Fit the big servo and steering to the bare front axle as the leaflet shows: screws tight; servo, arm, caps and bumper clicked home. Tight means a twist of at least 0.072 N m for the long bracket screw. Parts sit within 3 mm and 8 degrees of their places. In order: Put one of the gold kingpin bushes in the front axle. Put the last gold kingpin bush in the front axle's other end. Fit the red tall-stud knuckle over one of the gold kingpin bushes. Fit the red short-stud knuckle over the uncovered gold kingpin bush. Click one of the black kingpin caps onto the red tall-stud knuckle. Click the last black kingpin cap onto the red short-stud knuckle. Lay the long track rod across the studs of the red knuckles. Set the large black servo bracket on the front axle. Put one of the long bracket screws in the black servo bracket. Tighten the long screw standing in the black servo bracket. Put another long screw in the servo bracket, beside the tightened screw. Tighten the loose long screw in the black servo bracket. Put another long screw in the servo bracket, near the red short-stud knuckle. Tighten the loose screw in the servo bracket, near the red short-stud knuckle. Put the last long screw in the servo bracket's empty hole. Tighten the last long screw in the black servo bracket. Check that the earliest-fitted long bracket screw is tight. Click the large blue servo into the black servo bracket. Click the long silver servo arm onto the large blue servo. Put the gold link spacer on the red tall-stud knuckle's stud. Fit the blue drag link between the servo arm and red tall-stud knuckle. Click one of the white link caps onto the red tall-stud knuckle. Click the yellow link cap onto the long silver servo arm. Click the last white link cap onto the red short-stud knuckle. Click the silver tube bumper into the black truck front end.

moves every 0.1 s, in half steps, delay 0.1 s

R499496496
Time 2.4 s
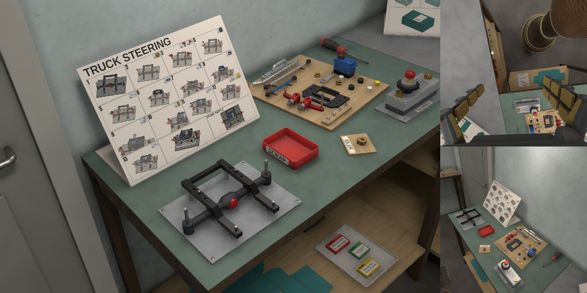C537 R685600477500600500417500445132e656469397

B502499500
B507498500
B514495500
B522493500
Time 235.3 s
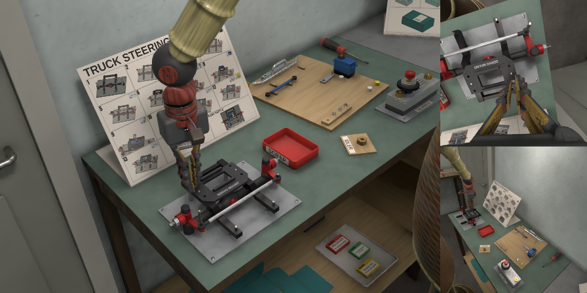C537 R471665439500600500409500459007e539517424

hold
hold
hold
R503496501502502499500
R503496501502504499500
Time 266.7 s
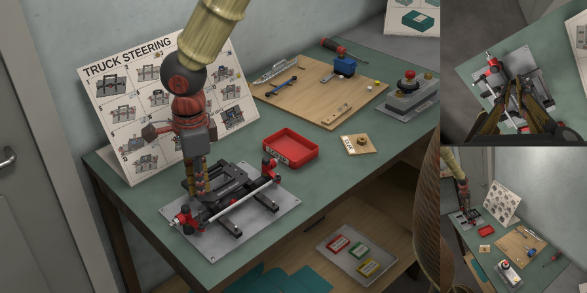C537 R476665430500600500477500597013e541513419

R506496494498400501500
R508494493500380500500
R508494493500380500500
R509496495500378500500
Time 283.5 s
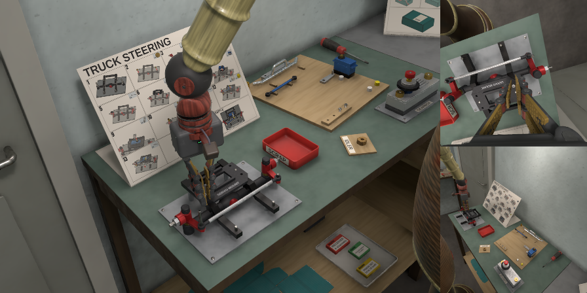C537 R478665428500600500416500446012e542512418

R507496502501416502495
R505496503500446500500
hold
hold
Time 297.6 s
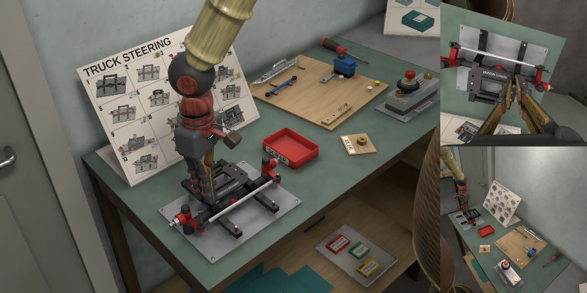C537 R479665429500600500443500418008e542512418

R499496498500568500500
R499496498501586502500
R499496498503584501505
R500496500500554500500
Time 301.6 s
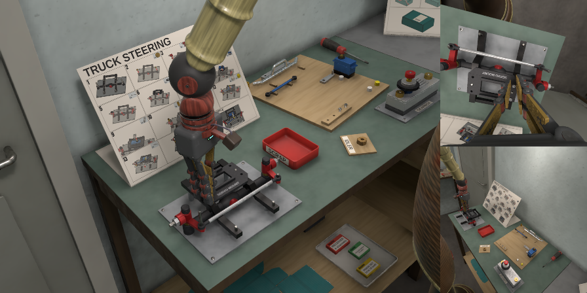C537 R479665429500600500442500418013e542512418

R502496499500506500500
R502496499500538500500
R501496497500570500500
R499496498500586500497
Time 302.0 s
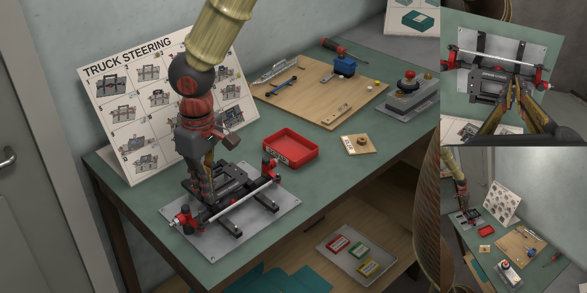C537 R479665429500600500435500424008e542512418

R499496498500584500505
R500496500500556500500
R503496501500518500500
R507496502501468502500
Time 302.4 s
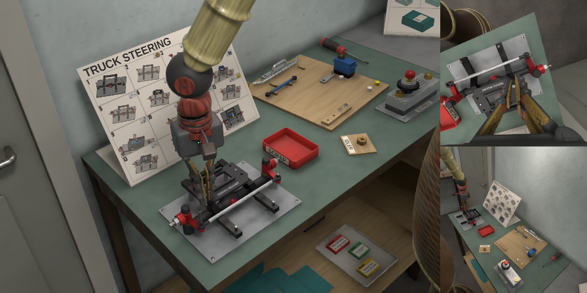C537 R478665428500600499405500468008e542513418

R507496502501430502500
R507496502500412500500
R507496502500414500500
R504496501500446500500
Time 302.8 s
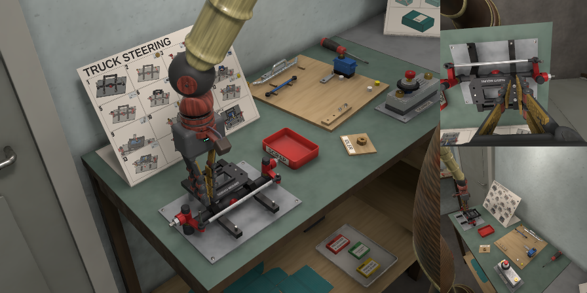C537 R479665429500600500425500433013e542512419

R504496499500480500500
hold
hold
R502496499500502500495
hold
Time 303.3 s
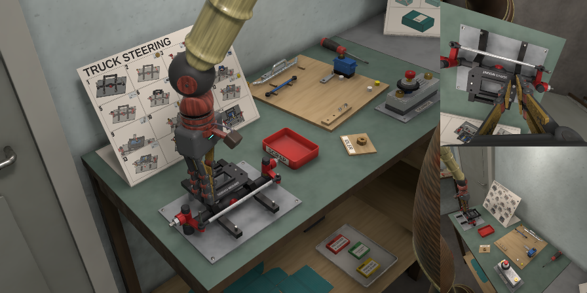C537 R479665429500600500444500417013e542512419

hold
R502496499501506502500
R501496497503536501500
R499496498502568499497
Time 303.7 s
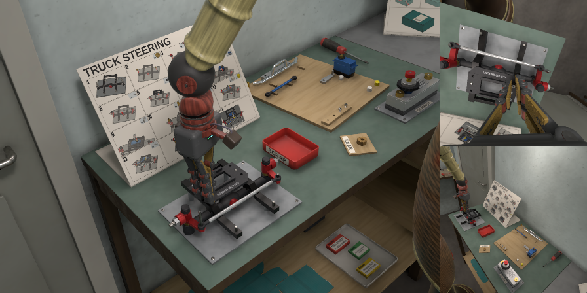C537 R479665429500600500442500419008e542512419

R499496496500586500500
R499496498500584500505
R500496500501556502500
R503496501501516502500
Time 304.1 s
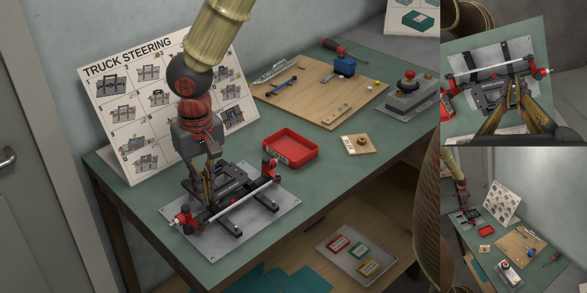C537 R478665428501600500408501461007e542513418

R505496503500466500500
R507496502500428500500
R508496504498410501500
R509496501500414500494
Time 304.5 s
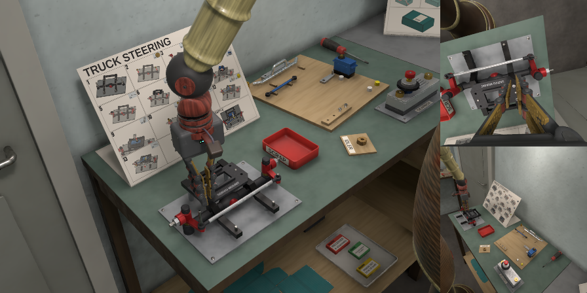C537 R478665429500600500415500447013e542512418

R506496500500446500500
hold
hold
R502496499500508500500
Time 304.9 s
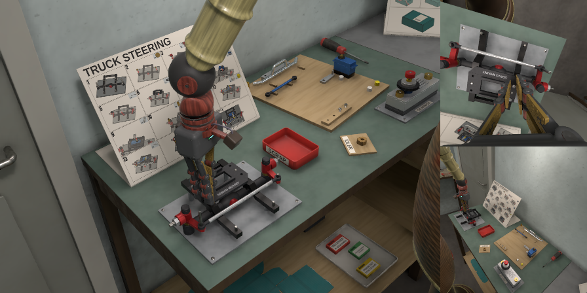C537 R479665429500600500444500417013e542512418

R502496499500538500500
R499496498501570502500
R497496499501586502500
R497496499500584500505
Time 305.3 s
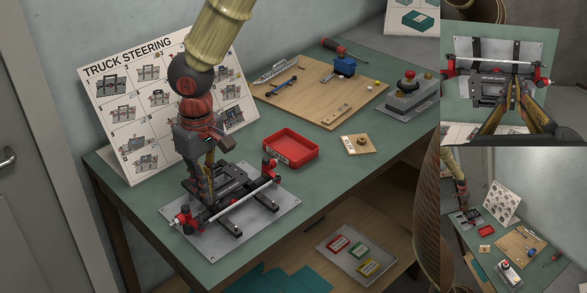C537 R479665428500600500424500435008e542512418

R500496500500554500500
R503496501500516500500
R505496503501468502500
R507496502501430502500
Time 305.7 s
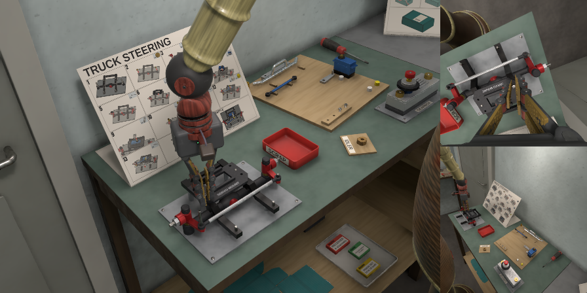C537 R478665428500600500405500468009e542513418

R509496501500410500500
R507496502500414500495
R504496501500446500500
hold
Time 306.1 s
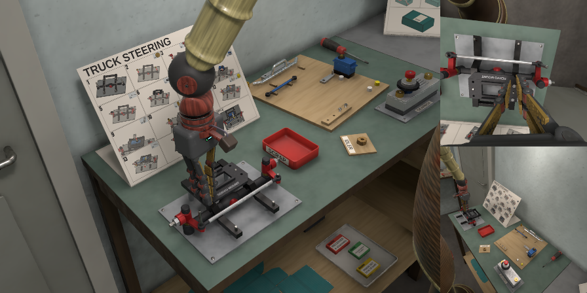C537 R479665429500600500441500419013e542512419

hold
R504496499500508500500
R501496497500538500500
R501496497500570500500
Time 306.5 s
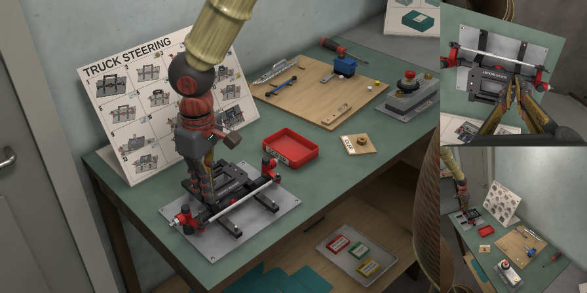C537 R479665429500600500442500419008e542512418

R499496498500586500497
R499496498500584500504
R500496500501554502500
R503496501501516502500
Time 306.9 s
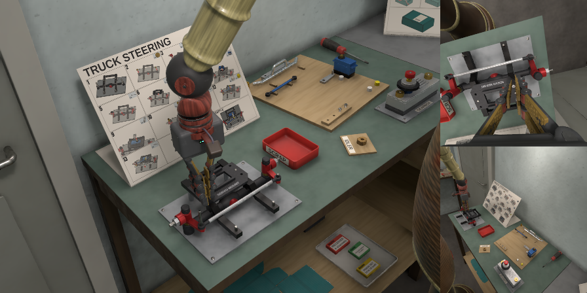C537 R478665428500600500408500461008e542512418

R506496500500466500500
R506496500500428500500
R507496502500412500500
R507496502500416500495
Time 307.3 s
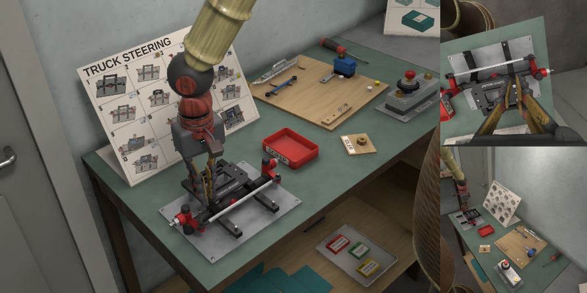C537 R479665429500600500416500446012e542512418

R504496501500446500500
hold
hold
R504496499501508502500
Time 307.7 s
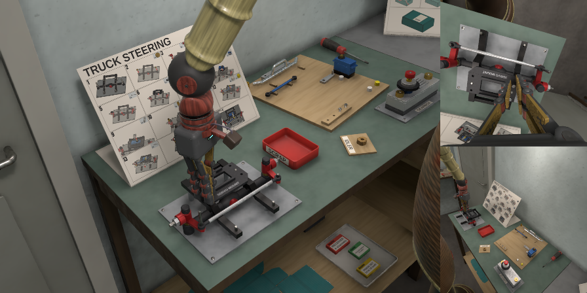C537 R479665429500600500444500417011e542512418

R502496499501538502500
R501496497500568500500
R499496498500586500500
R499496498500584500505
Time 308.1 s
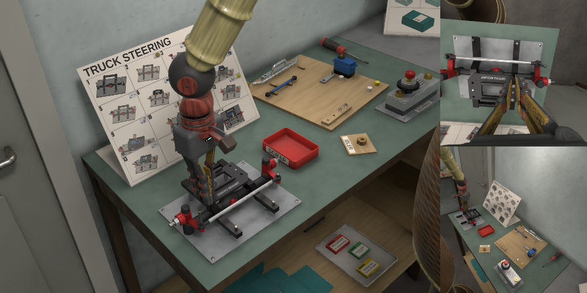C537 R479665429500600500425500434008e542512418

R500496500500554500500
R503496501500516500500
R507496502500468500500
R507496502500428500500
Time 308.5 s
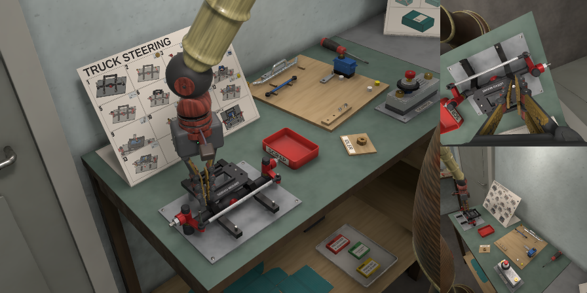C537 R478665428500600500405500469008e542512418

R507496502501410502500
R507496502501414502495
R506496500500446500500
hold
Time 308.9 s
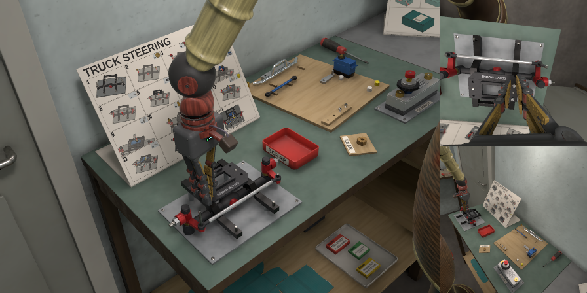C537 R479665429500600500437500423013e542512418

hold
R502496499500508500500
R502496499500538500500
R499496498500570500500
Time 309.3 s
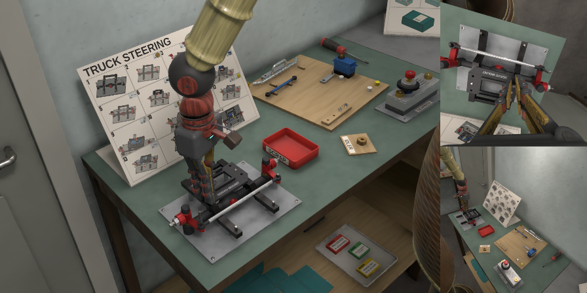C537 R479665429500600500442500418008e542512418

R499496498500586500497
R499496498501584502510
R502496499501554502505
R504496499500516500500
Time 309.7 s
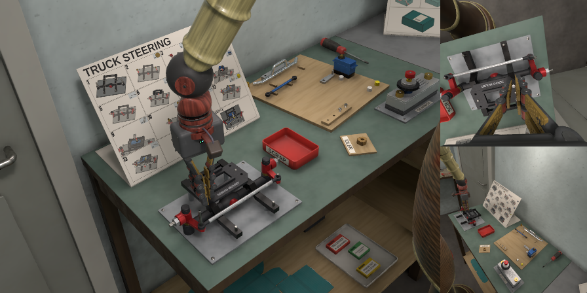C537 R478665428500600500408500461008e542512418

R506496500500468500500
R504496501500430500500
R506498505500410500500
R506498505500414500500
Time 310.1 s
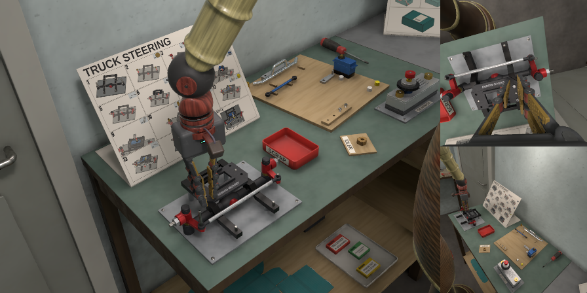C537 R479665428500600500415500447015e542512418

R505496503500446500500
R504496499500480500500
hold
R504496499
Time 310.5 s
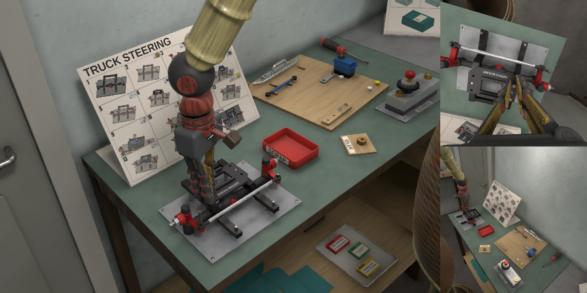C537 R479665429500600500444500417013e542512419

hold
R502498499501506502500
R502498499500510500487
R504498499500508500500
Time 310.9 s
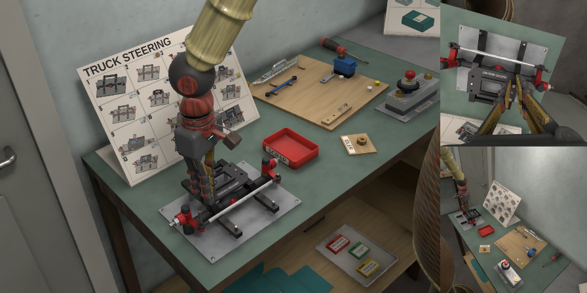C537 R479665429500600500441500419013e542512418

hold
hold
hold
hold
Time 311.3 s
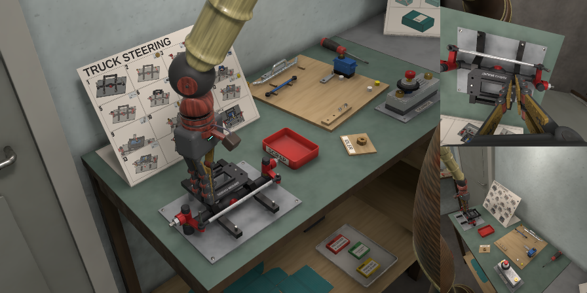C537 R479665429500600500439500420008e542512418

hold
hold
hold
hold
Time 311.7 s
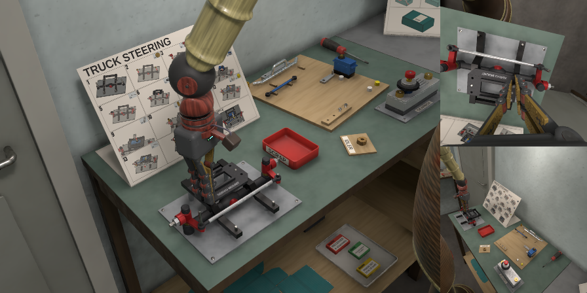C537 R479666429500600500439500420007e542512418

R502496499500510500500
R502496499500520500500
R502496499500524500500
R502496499500522500500
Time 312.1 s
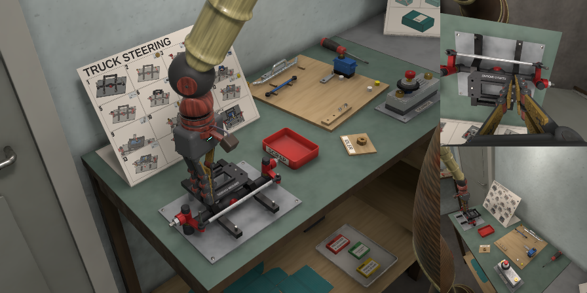C537 R479666429500600500433500426007e542512418

R502496499500518500500
R504496499500496500500
hold
hold
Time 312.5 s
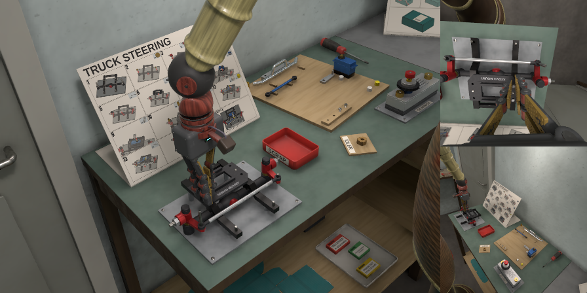C537 R479666429500600500429500429007e542512418

hold
hold
R502496499501508502500
R500496500501518502500
R500496500500524500500
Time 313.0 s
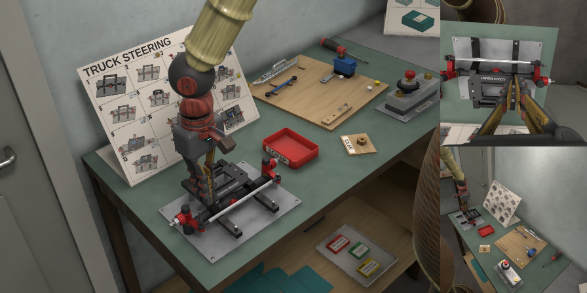C537 R479666429500600500427500432007e542512418

R500496500500526500500
R500496500500526500500
R500496500501522502500
R500496500501514502500
